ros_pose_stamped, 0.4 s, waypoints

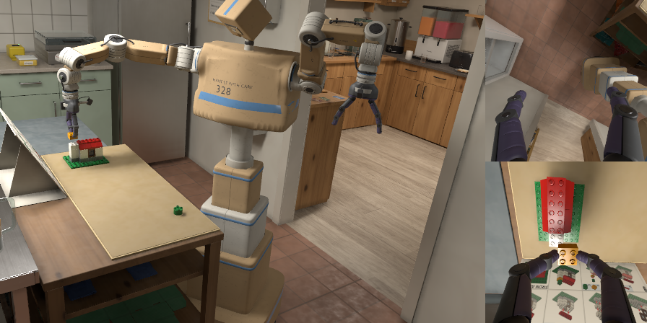R 376 -602 151, 0 1 -100, 56 83 1, 24, tips 0 -18 145, 0 23 146. L 299 499 383, 0 0 -100, 0 -100 0, 126, tips 0 75 146, 0 -74 147. Base. Camera 1820 623 831, -87 -29 -38, -35 93 9
right_pose: {position: {x: 0.3763, y: -0.6021, z: 0.1509}, orientation: {x: 0.293, y: 0.956, z: 0.004, w: 0.001}}
right_gripper: {position: 0.0244}
right_thumb: {thumb_x: 0.0000, thumb_y: -0.0183, thumb_z: 0.1450}
right_index: {index_x: 0.0000, index_y: 0.0227, index_z: 0.1462}
left_pose: {position: {x: 0.2993, y: 0.4991, z: 0.3832}, orientation: {x: -1.000, y: 0.000, z: 0.001, w: 0.001}}
left_gripper: {position: 0.1261}
left_thumb: {thumb_x: 0.0000, thumb_y: 0.0745, thumb_z: 0.1460}
left_index: {index_x: 0.0000, index_y: -0.0741, index_z: 0.1465}
base: {forward: 0.0000, left: 0.0000, turn_left: 0.000}

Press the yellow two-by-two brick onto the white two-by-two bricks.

right_pose: {position: {x: 0.3785, y: -0.5991, z: 0.1520}, orientation: {x: 0.293, y: 0.956, z: 0.003, w: 0.000}}
right_gripper: {position: 0.0096}
right_thumb: {thumb_x: 0.0000, thumb_y: 0.0113, thumb_z: 0.1295}
right_index: {index_x: 0.0000, index_y: -0.0232, index_z: 0.1183}
left_pose: {position: {x: 0.3016, y: 0.5026, z: 0.3812}, orientation: {x: -1.000, y: 0.000, z: 0.001, w: 0.000}}
base: {forward: -0.0068, left: -0.0089, turn_left: -0.014}
